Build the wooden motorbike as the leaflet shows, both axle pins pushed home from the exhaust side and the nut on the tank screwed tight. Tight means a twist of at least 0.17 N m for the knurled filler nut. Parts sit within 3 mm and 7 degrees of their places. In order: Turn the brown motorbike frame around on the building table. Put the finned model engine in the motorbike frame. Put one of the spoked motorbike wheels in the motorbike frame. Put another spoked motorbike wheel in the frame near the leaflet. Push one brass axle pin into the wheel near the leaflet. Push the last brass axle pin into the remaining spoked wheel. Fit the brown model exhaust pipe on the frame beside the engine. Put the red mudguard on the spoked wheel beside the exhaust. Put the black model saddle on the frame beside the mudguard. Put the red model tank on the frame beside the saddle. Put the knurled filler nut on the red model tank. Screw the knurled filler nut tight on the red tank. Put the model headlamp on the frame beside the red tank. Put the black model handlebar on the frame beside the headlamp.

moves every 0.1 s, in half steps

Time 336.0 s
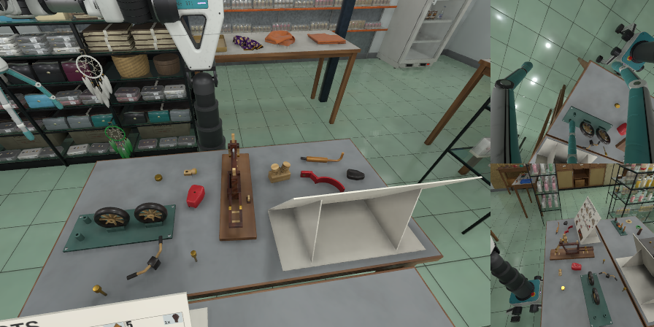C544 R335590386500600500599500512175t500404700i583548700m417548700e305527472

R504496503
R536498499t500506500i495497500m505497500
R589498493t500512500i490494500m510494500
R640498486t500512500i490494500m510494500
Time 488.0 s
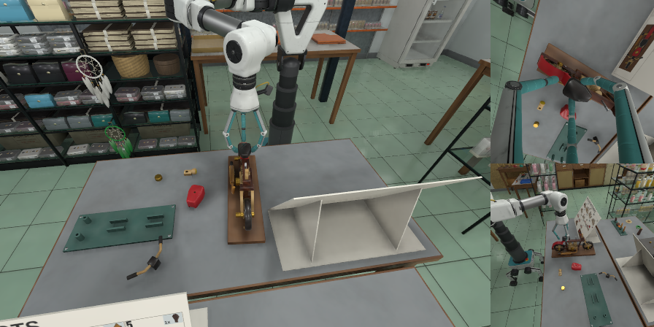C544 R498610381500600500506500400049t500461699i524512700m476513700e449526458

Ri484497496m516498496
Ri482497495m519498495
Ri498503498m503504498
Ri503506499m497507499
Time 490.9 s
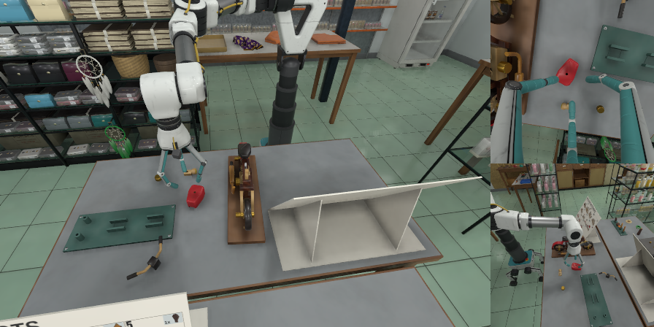C544 R452627362501600501402501518064t500461699i533519700m467519699e456535453

hold
hold
hold
hold
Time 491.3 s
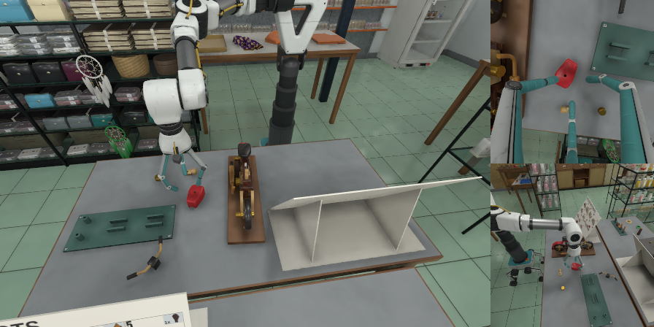C544 R451631362500600500402500520064t500461699i533519700m467519699e457537453

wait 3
R503494505
hold
hold
R503496505
hold
hold
Rt500478501i488493501m512493501
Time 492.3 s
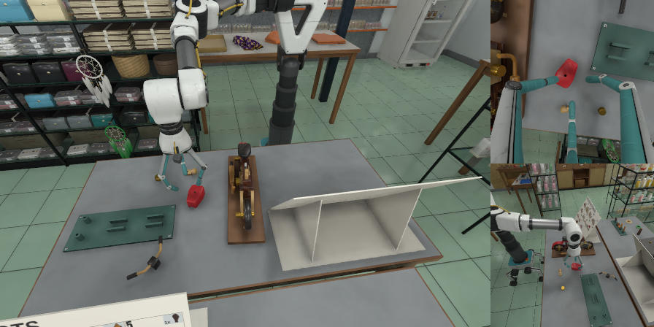C544 R451631362500600500402500520064t500460700i533519700m467519699e457536453

hold
Rt500478500i487493500m512493500
Rt500490499i491495499m509495499
hold
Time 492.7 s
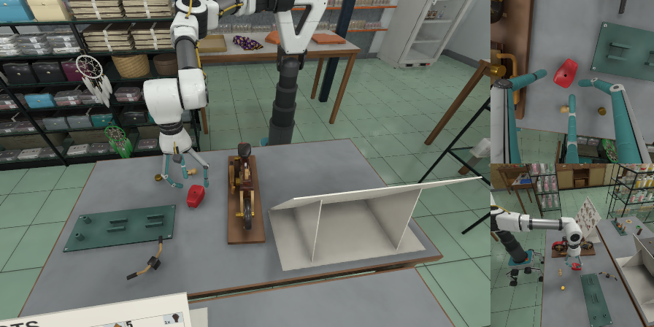C544 R451631362500600500402500520058t500433700i517510700m483510700e457537453

hold
hold
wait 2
R500524504
R500552504
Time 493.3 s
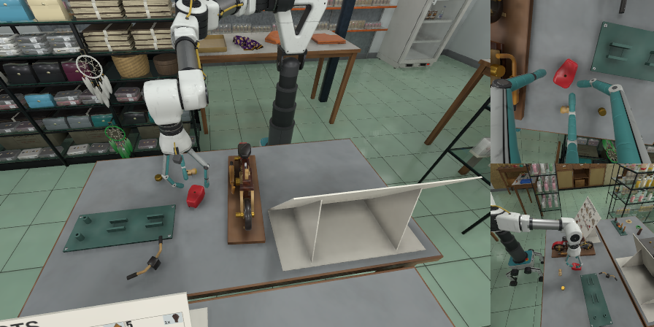C544 R451633362500600500402500520056t500433700i516509700m485509699e457537453

R500568504
R502562504
R505544504
R509528504
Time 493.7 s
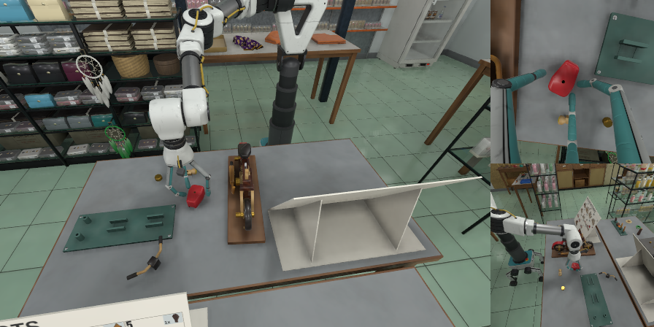C544 R451643362500600501402500520056t500433700i516509700m485509699e461543451

R509514504
hold
hold
hold
hold
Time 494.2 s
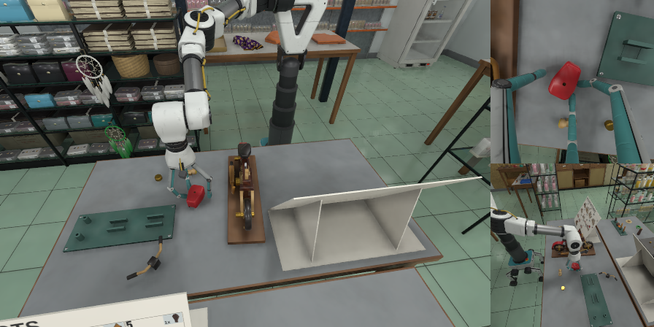C544 R452645362500600500402500520056t500433700i516509700m485509699e462545451

Rt500523500
hold
Rt500520500
Rt500512499
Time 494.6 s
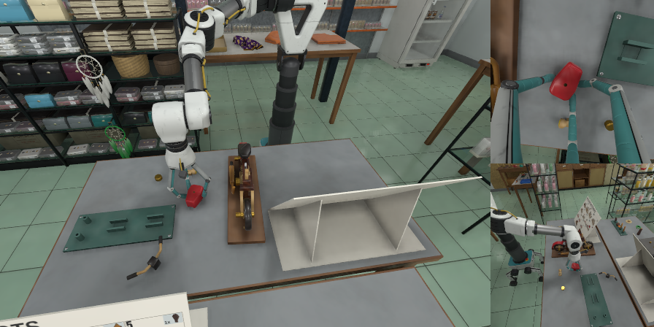C544 R452645362500600500402500520043t500453700i515510700m484510700e462545451

Rt500516499m501497500
Rt500520497i500497499m501495499
Rt500521497i500494499m502491499
Rt500521496i500490498m502486498
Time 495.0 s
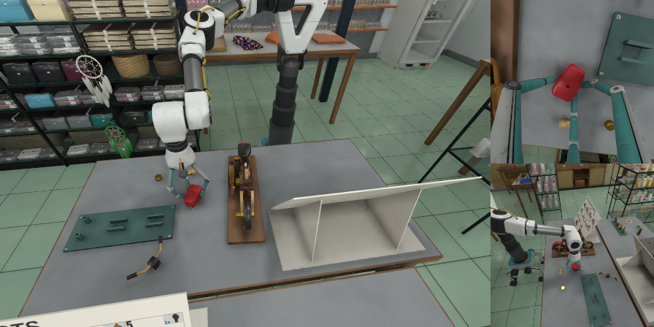C544 R452645362500600500402500520042t500459700i516513700m484514700e462545451

Ri499485498m503481497
Ri499482497m506479495
hold
hold
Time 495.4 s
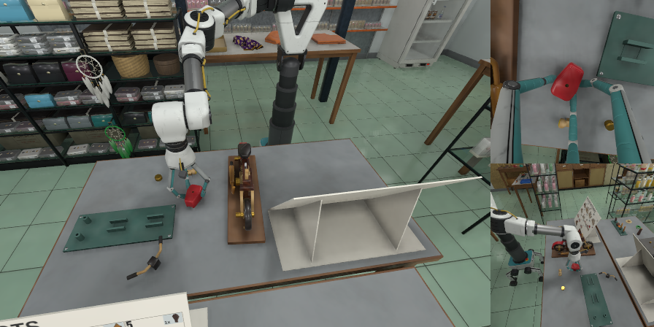C544 R452645362500600500402500520041t500457700i517510700m485511700e462545451

hold
R503472505500498500500
R505448504500492500500
R511416503499466498500e481458506
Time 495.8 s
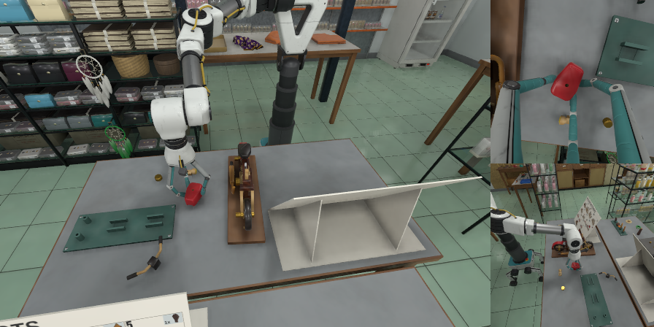C544 R452641362500600500402500518041t500457700i517510700m485511700e461543451

R519396506499438498500e478448505
R531382503498410496500
R542380502500394496500
R553386501500386496500
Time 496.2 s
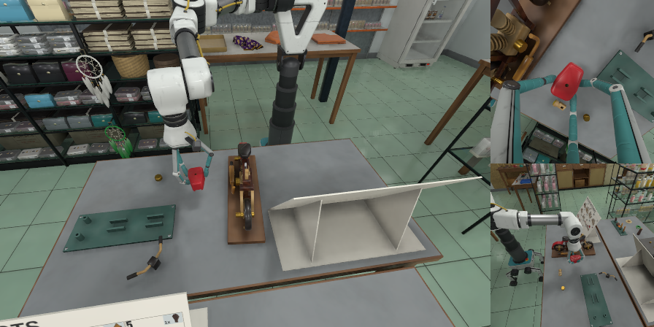C544 R457623361502600500405502468041t500457700i517510700m485511700e455534453

R561396499499384498500
R569408497499384498500e518466490
R573420497497382499500e522468486
R578430497499382498500e530472484
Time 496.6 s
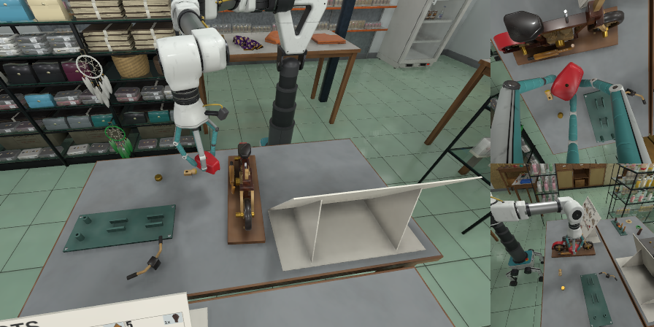C544 R467610361503600500439502421041t500457700i517509700m485511700e456527453

R580440497497382499500e529478482
R582448496497382499500
R582458496497382499500
R580466497497382499500
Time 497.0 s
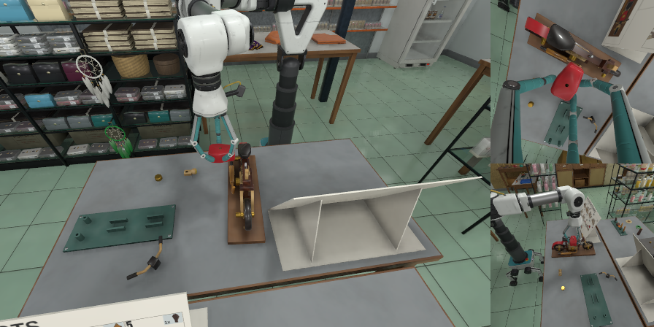C544 R481600359503600500510500401041t500457700i517509700m485511700e460524451

R580470497497382499500
R576478498497382499500e539496479
R574480499497382499500e538494482
R567486498498382501500e537496484
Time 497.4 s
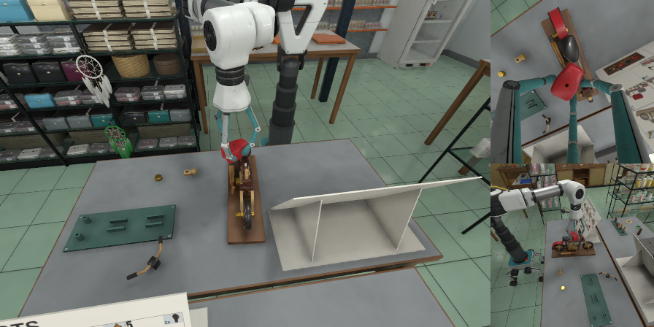C544 R492597359503600501564499423041t500457700i517509700m485511700e465523448

R561488499496382502500e534498484
R552492499497382504500
R546498500497388504500
R532514501499414503500
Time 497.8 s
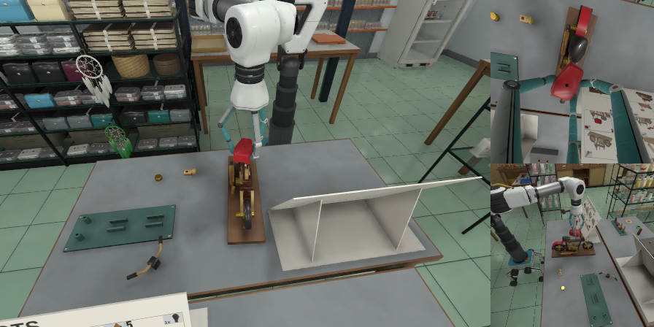C544 R502596358501600500599500487041t500457700i517509700m485511700e470522445

R520528503498444501500
R508528502500472500500
hold
hold
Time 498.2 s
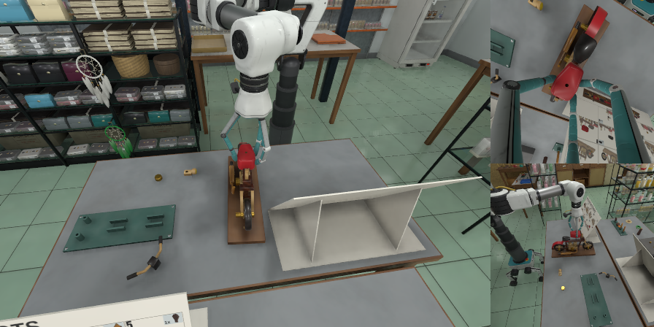C544 R503601358500600500600500505041t500457700i517509700m485511700e471525445

hold
hold
R502496504498500501500
hold
hold
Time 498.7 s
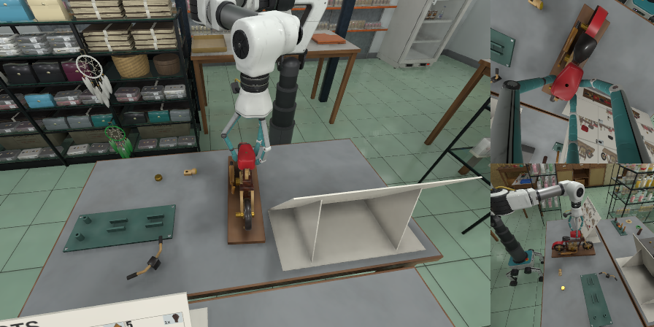C544 R504601358500600500600500506041t500457700i517509700m485511700e471525445

hold
R499502503
R499506503501498497500
R499508503
R500506504
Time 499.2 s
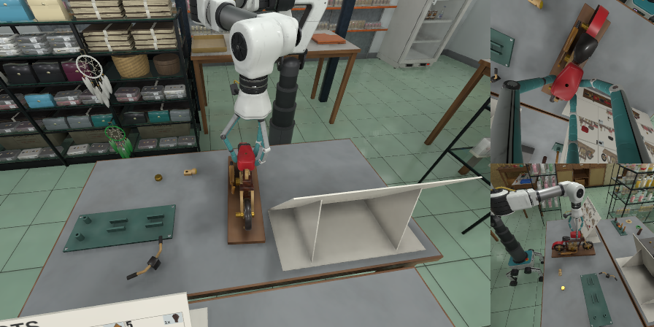C544 R503602357501600500600499506041t500457700i517509700m485511700e471526445

R502504504
R502504504
R502504504
R502506504
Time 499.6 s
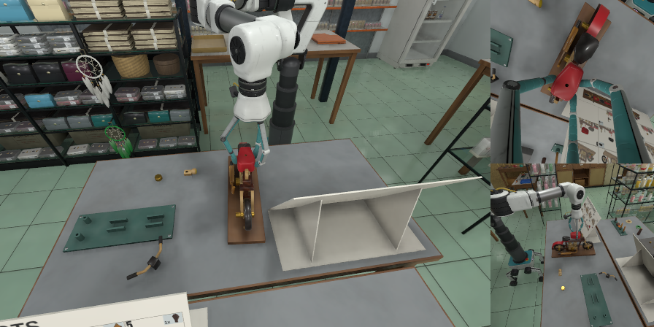C544 R503603357501600500600499506041t500457700i517509700m485511700e471527445

hold
hold
hold
hold
R502508504
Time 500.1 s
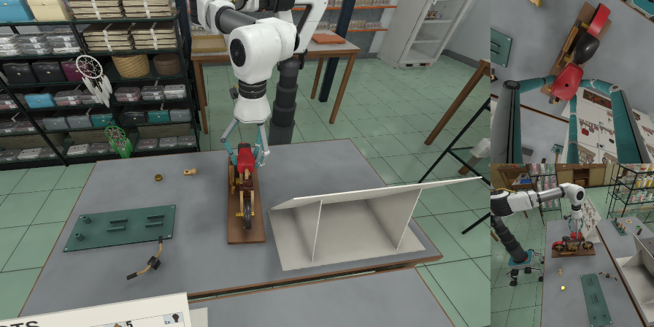C544 R503604358501600500600499506041t500457700i517509700m485511700e471527445

R502520504
R502530504
R502530504
R502522504
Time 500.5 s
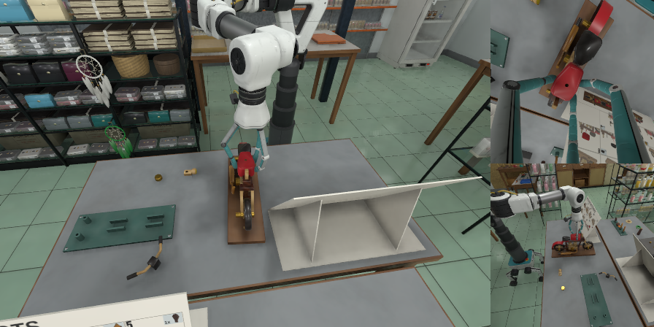C544 R503608357501600500600499506041t500457700i517509700m485511700e471529445

R502514504e507504496
R504506503
R504502503
R502500504
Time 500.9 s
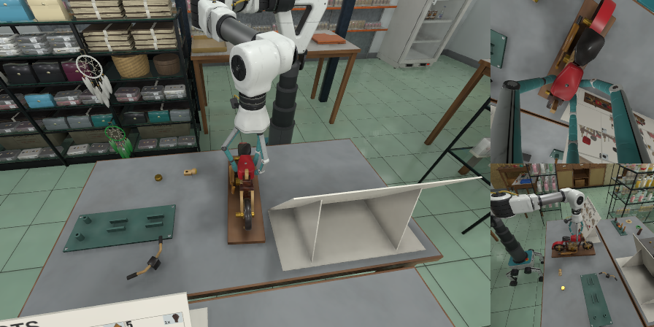C544 R503611357501600500600499507041t500457700i517509700m485511700e471529444

R498498505
R498500505
R500502504
hold
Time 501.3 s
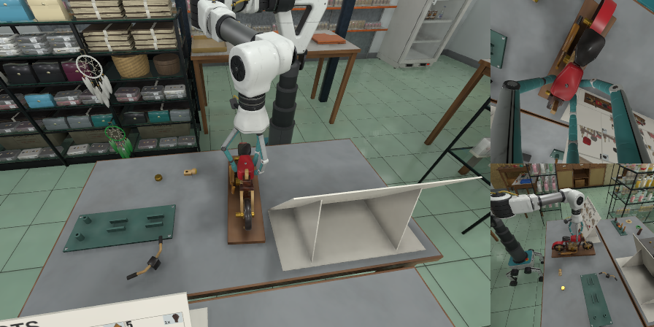C544 R503611357501600500600499506041t500457700i517509700m485511700e471529445

hold
hold
hold
R502502504
R502506504
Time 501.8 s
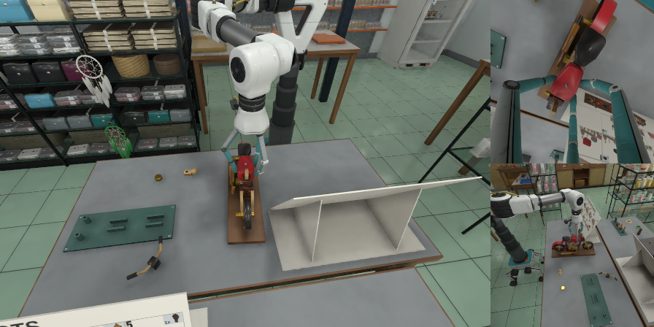C544 R503612357501600500600499507041t500457700i517509700m485511700e471530445

hold
hold
hold
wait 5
Rt500478500i512507500m488507500
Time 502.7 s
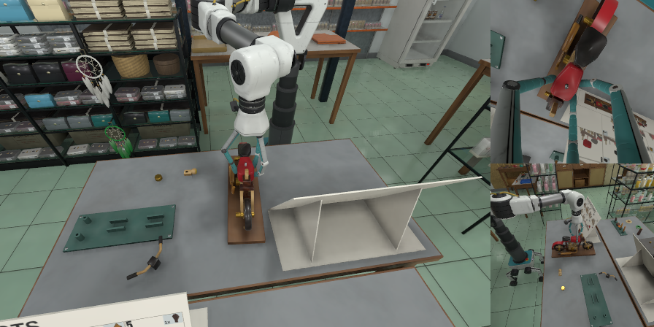C544 R503613357501600500600499507042t500456700i517509700m485511700e471530445

Ri511506499m489506499
Rt500477499i510507499m489507499
Ri505504500m493505500
R501498502t500502500i501501501m498500501
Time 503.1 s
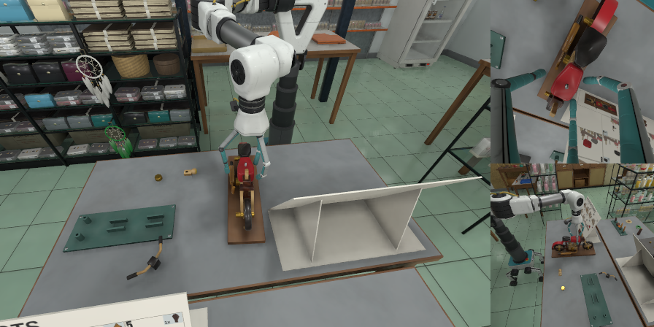C544 R503613358501600500600499506077t500432699i529516699m472519699e471530445

Rt500506501i499500501m500498501
R502498504t500506500i497499500
Rt500503500
hold
hold
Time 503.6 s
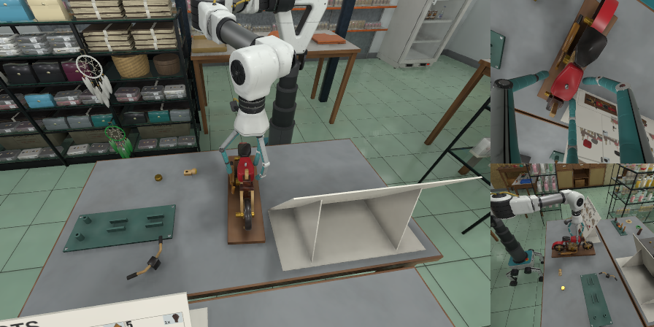C544 R503613358501600500600499506070t500439699i527516700m473516700e471530445

R502450504
R502412504
R502408504
hold
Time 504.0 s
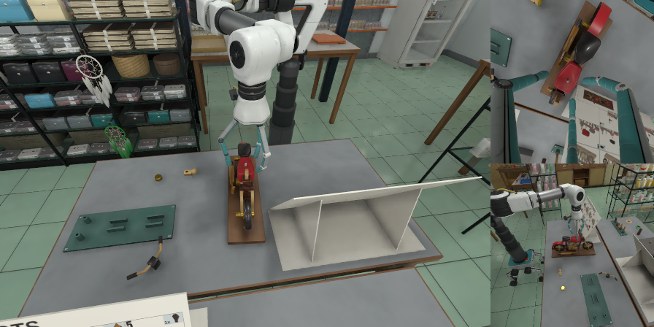C544 R503603357501600500600499506070t500439700i527516699m473516700e470526445

R502482504
hold
hold
hold
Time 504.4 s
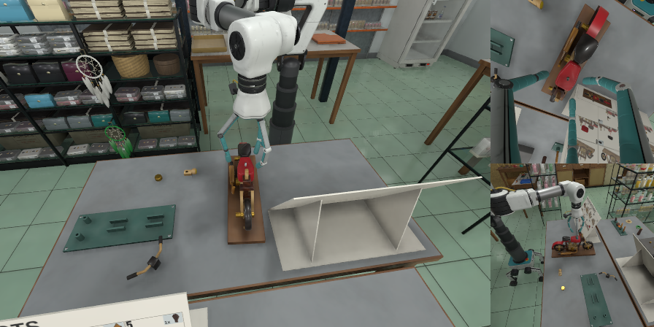C544 R503601357501600500600499506070t500439700i527516699m473516700e471526445

R478484548t500506500i496498500m504497500e445490528
R451474590t500511500e390482562
R418466626t500512500i497498500
R401466633500498500500t500512500
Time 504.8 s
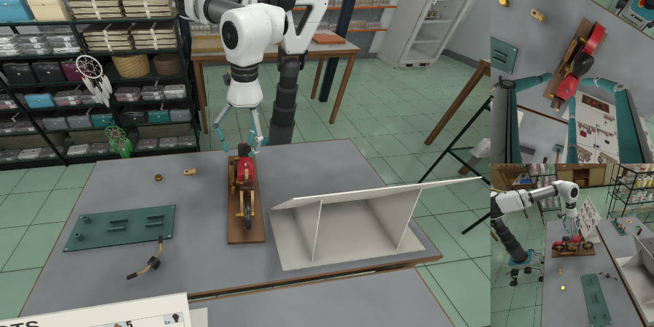C544 R499599365501600500600499506058t500448700i524514699m476514700e456523453

R391474623t500512500
R383482611t500512500
R373488601503498501500t500512500
R365494591t500512500
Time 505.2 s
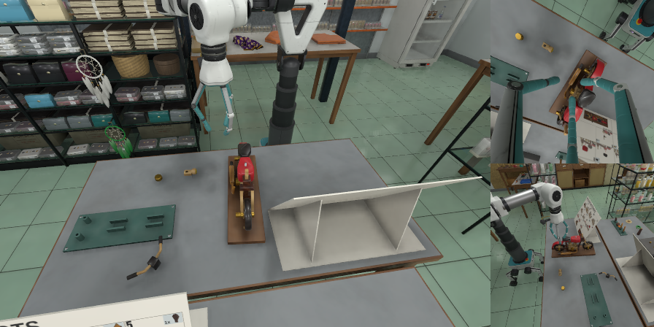C544 R477595387501600499600499508046t500466700i523513699m477513700e436524471

R359504576t500507498i489494497m511494497e430512597
R353516561501498502500t500501500i499500500m501500500e443512588
R349528545501496502500t500501501i502501501m498501501e455514572
R350540529t500501501e466514555
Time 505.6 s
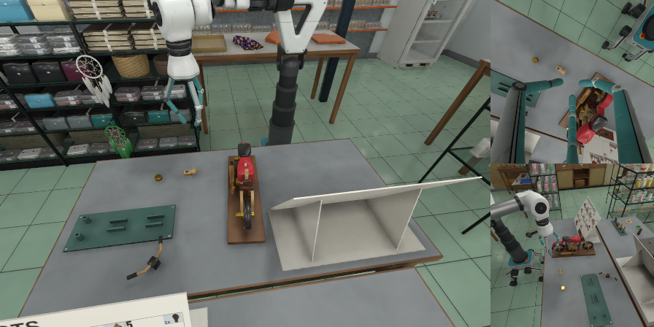C544 R453597398501600499600499509038t500472700i520512699m480512699e425526486

R354556508
R364572487501498502500
R381588464
R399600443499496503500
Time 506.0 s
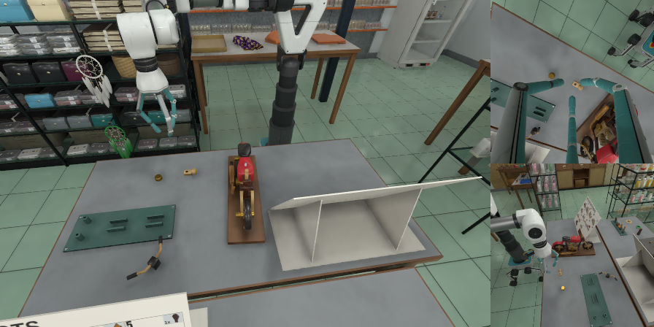C544 R430608397501600501599499510039t500473700i522513700m478513700e424528489

R424606427
R446608422
R470600437e568538411
R487584459
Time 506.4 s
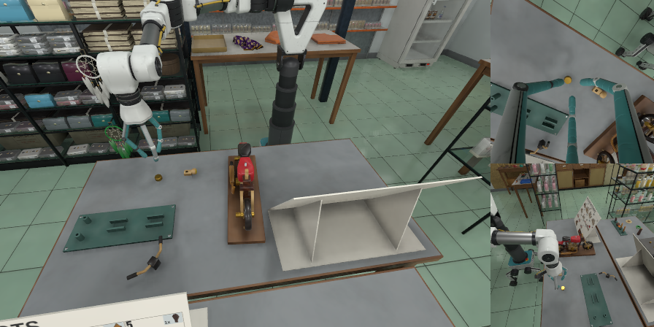C544 R418627385501600501599499512039t500473700i522513700m478513700e433534475

R497552481
R503524496
hold
hold
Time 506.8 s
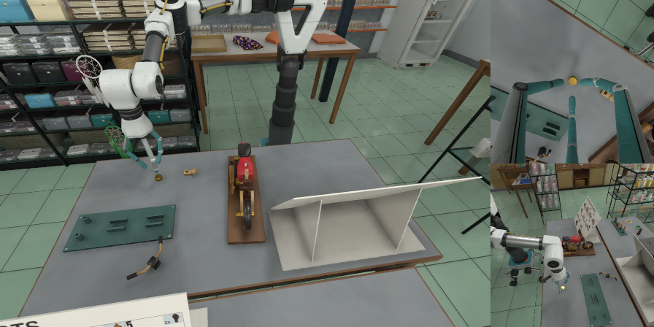C544 R417634382500600500599500512039t500473700i522513700m478513700e436536471

hold
R504524503
R505550502
R505564502
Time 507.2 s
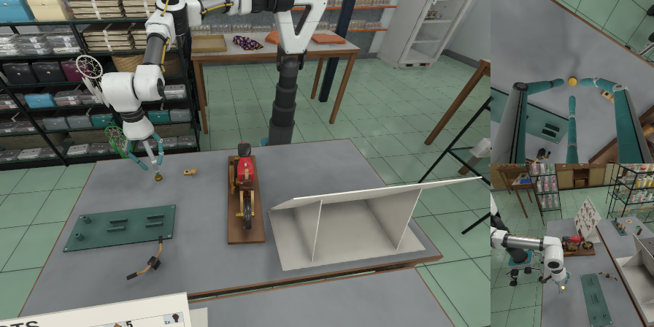C544 R418637382500600500599500512039t500473700i522513700m478513700e437538470

R504558503
R502544504
R503532505
R502518504
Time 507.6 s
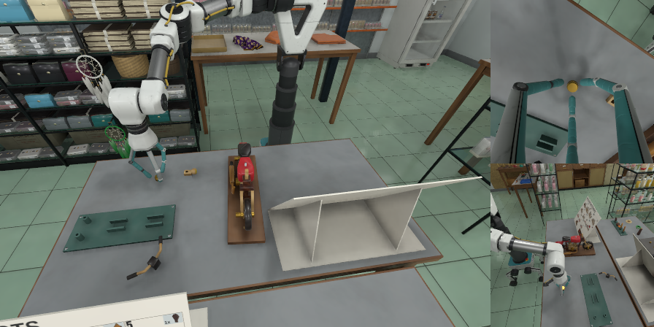C544 R418646382500600500599500512039t500473700i522513700m478513700e440543468

hold
hold
hold
Rt500503500i497498500m503498500
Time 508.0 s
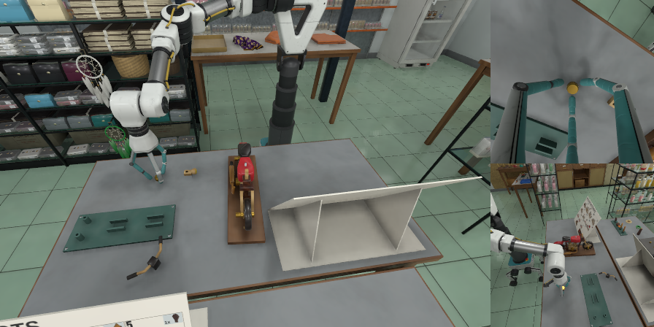C544 R418648382500600500599500512039t500474700i522513700m478513700e440543467

Rt500509500i495497500m505497500
Rt500511500m505497500
Rt500505500i495497500m505497500
Ri498499500m502499500
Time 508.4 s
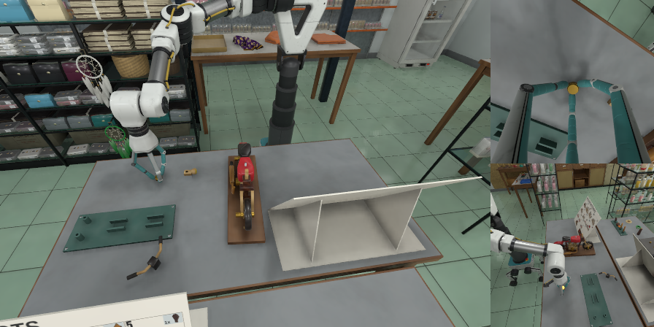C544 R418648382500600500599500512023t500483700i516509700m484509700e440543467

Rt500505499i493496498m507496498
Rt500511496i487493495m513492495
Rt500514495i482490493m518490493
Rt500512496i483490494m516491494
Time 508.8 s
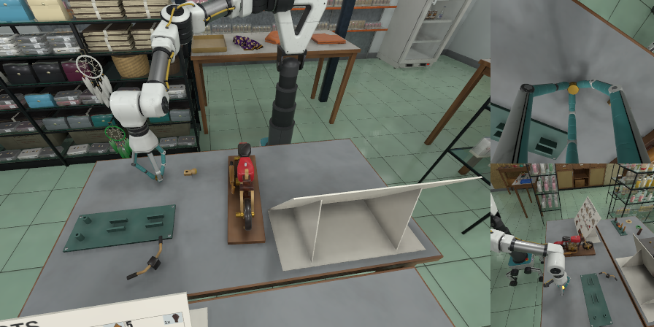C544 R418648382500600500599500512018t500486698i514509699m486508699e440543467

Ri483489493m517491493
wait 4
R505494504
hold
hold
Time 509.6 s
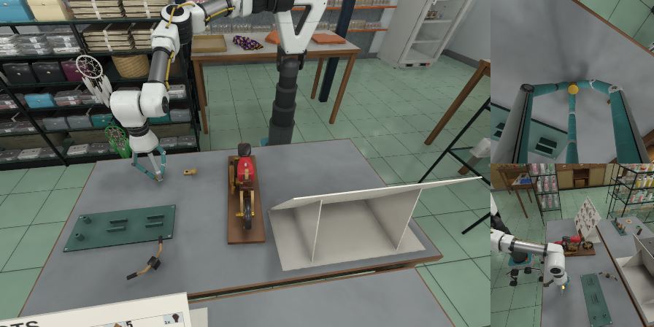C544 R418648382500600500599500512018t500486699i515508699m486507699e440543467

Ri482490493m517492494
hold
hold
R505474504
R506448503
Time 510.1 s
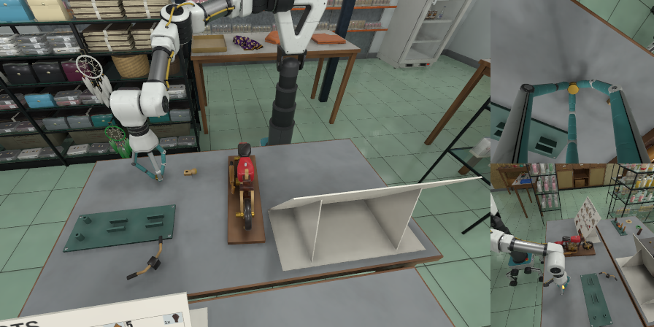C544 R418646382500600500599500512018t500486698i515508699m486508699e440543468

R518416499500496500500e489464508
R530392497500492500500e487454509
R556374490500480500500
R576366484500468500500i483491494m517493494
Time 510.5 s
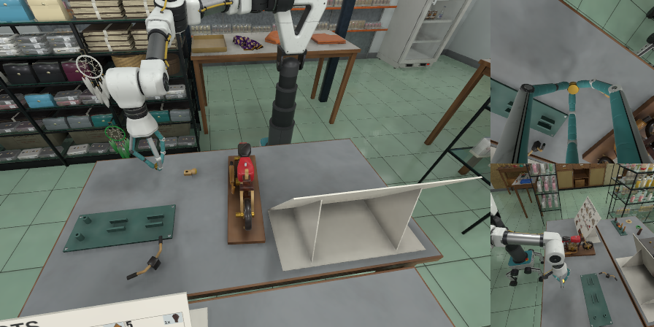C544 R424629380500600499598500518018t500486698i515508699m486508699e436535471

R599370476500452500500
R615380472500440500500
R630396466502430499500e535464463
R639410466502420499500
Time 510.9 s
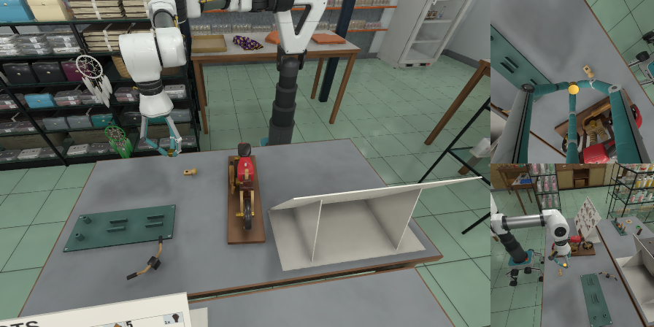C544 R439612376500600499589500545018t500486698i515509699m487508699e437529469

R647424461500414500500
R652438461500410500500
R655450459500408500500t500509497m516493494
R660458459500406500500
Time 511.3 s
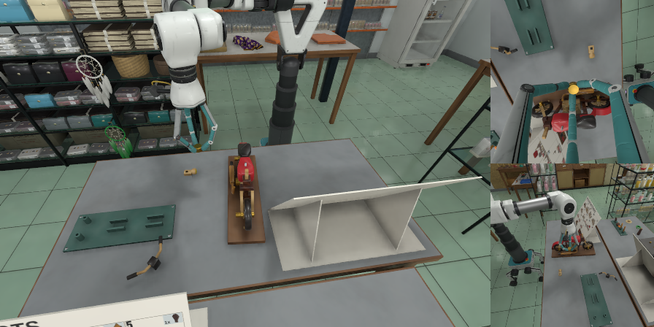C544 R464601369500600500556500583018t500486698i515509699m487508699e446525461

R662468458500406500500
R658476460500412500500e595486435
R640484465500428500500t500510497i482491493
R616492471500446500500
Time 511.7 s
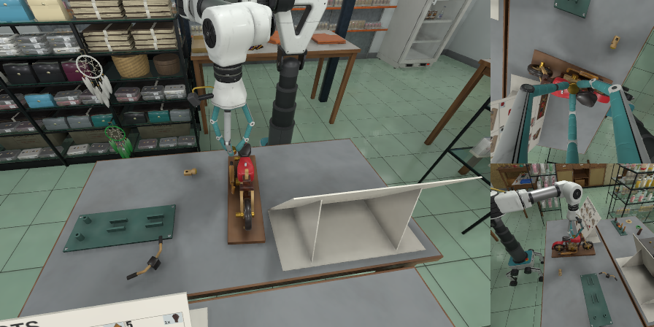C544 R492597361500600500504500600018t500486698i515509699m487508699e461523450

R576510481497466499500
R544526492
R515526499
hold
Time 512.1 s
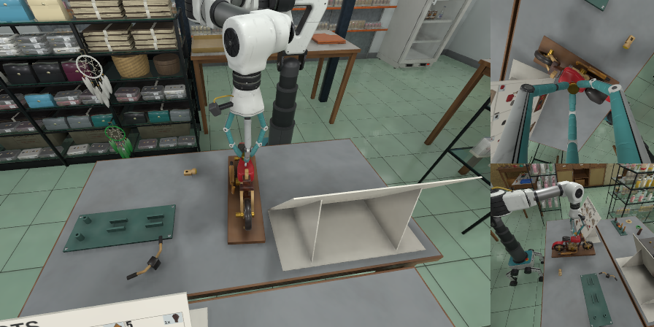C544 R499601359500600499493501600018t500486698i515509699m487508699e467524447

R502504504500500500500
R502498504
hold
hold
R501502502
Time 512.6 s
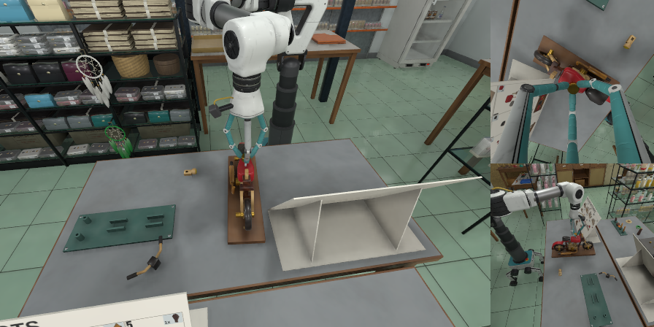C544 R500601359500600500493500600018t500486698i515509699m487508699e467525446

R500506500
R500508500501500502500
R501506502
R502504504
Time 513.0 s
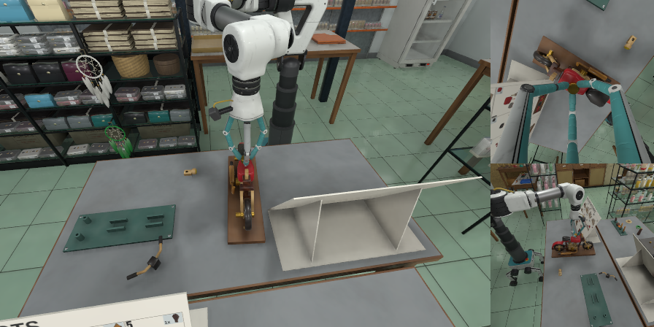C544 R499603358500600500493500600018t500486698i515509699m487508699e468526446

R502504504
R502506504
R502506504
hold
